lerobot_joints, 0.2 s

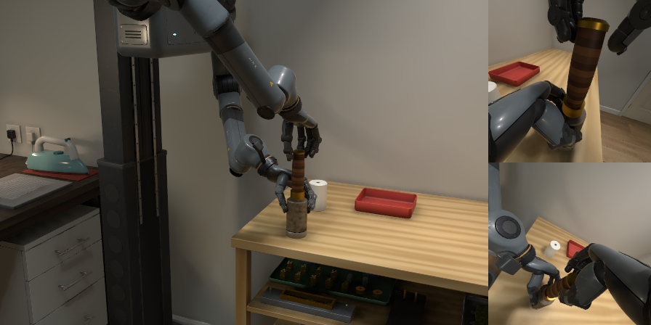R joints 85 47 -122 96 -27 10 105, 469 -8 232, -1 0 -100, 19 98 -1, 36, tips 17 20 123, 26 73 125, 6 73 124, -15 73 121. L joints -1 12 -53 72 -61 -40 153, 476 -6 81, 45 -54 -72, -76 -65 1, 46, tips 17 -16 123, 26 -77 125, 6 -80 124, -15 -74 121. Torso joints 913. Base. Camera 1063 -1261 601, -50 82 -28, 86 52 0
{"right_j1.pos": 84.6, "right_j2.pos": 47.2, "right_j3.pos": -122.2, "right_j4.pos": 95.8, "right_j5.pos": -26.6, "right_j6.pos": 10.2, "right_j7.pos": 104.6, "right_grip.pos": 37, "right_thumb_x.pos": 16.5, "right_thumb_y.pos": 20.5, "right_thumb_z.pos": 123.5, "right_index_x.pos": 25.9, "right_index_y.pos": 72.8, "right_index_z.pos": 124.8, "right_middle_x.pos": 5.6, "right_middle_y.pos": 72.6, "right_middle_z.pos": 124.2, "right_ring_x.pos": -14.9, "right_ring_y.pos": 72.9, "right_ring_z.pos": 120.7, "left_j1.pos": -1.5, "left_j2.pos": 12.1, "left_j3.pos": -52.8, "left_j4.pos": 71.8, "left_j5.pos": -61.0, "left_j6.pos": -40.0, "left_j7.pos": 152.7, "left_grip.pos": 48, "left_thumb_x.pos": 16.9, "left_thumb_y.pos": -15.9, "left_thumb_z.pos": 123.3, "left_index_x.pos": 26.3, "left_index_y.pos": -77.1, "left_index_z.pos": 124.6, "left_middle_x.pos": 5.6, "left_middle_y.pos": -79.8, "left_middle_z.pos": 124.0, "left_ring_x.pos": -15.0, "left_ring_y.pos": -73.7, "left_ring_z.pos": 120.7, "t1.pos": 913.1, "forward.pos": 0.0, "left.pos": 0.0, "turn_left.pos": 0.0}

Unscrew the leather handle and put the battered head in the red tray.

{"right_j1.pos": 84.5, "right_j2.pos": 47.1, "right_j3.pos": -122.0, "right_j4.pos": 95.4, "right_j5.pos": -26.5, "right_j6.pos": 10.6, "right_j7.pos": 104.4, "right_grip.pos": 31, "right_thumb_x.pos": 16.5, "right_thumb_y.pos": 25.5, "right_thumb_z.pos": 123.5, "right_index_x.pos": 24.9, "right_index_y.pos": 66.8, "right_index_z.pos": 124.8, "right_middle_x.pos": 5.6, "right_middle_y.pos": 68.6, "right_middle_z.pos": 124.2, "right_ring_x.pos": -14.9, "right_ring_y.pos": 68.9, "right_ring_z.pos": 120.7, "left_j1.pos": -1.4, "left_j2.pos": 12.2, "left_j3.pos": -52.9, "left_j4.pos": 71.6, "left_j5.pos": -61.4, "left_j6.pos": -39.8, "left_j7.pos": 153.2, "left_grip.pos": 33, "left_thumb_x.pos": 21.6, "left_thumb_y.pos": -62.7, "left_thumb_z.pos": 105.4, "left_index_x.pos": 25.3, "left_index_y.pos": -50.9, "left_index_z.pos": 117.7, "left_middle_x.pos": 5.6, "left_middle_y.pos": -64.5, "left_middle_z.pos": 120.4, "left_ring_x.pos": -16.0, "left_ring_y.pos": -68.7, "left_ring_z.pos": 119.8, "t1.pos": 912.9, "forward.pos": 0.1, "left.pos": 0.0, "turn_left.pos": 0.0}
